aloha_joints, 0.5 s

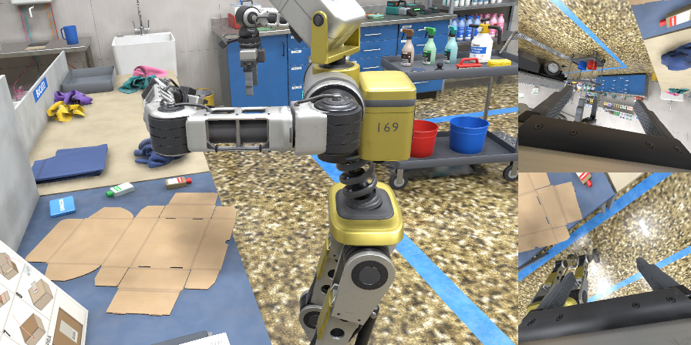R joints 27 107 -7 125 -66 98 -148, 281 -373 338, 0 0 -100, 0 -100 0, 110. L joints 91 9 -91 80 -39 47 -64, 396 -184 318, -31 -82 -48, 92 -38 5, 110. Torso joints 462. Base. Camera 89 1034 703, 12 -90 -42, -99 -11 -5
[1.594, 0.166, -1.592, 1.401, -0.677, 0.828, -1.119, 1.00, 0.471, 1.863, -0.122, 2.184, -1.144, 1.707, -2.587, 1.00, 0.462, 0.000, 0.000, 0.000]

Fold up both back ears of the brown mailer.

[1.558, 0.243, -1.648, 1.422, -0.046, 0.224, -0.608, 1.00, 0.466, 1.862, -0.106, 2.179, -1.139, 1.716, -2.585, 1.00, 0.460, 0.000, 0.000, 0.000]
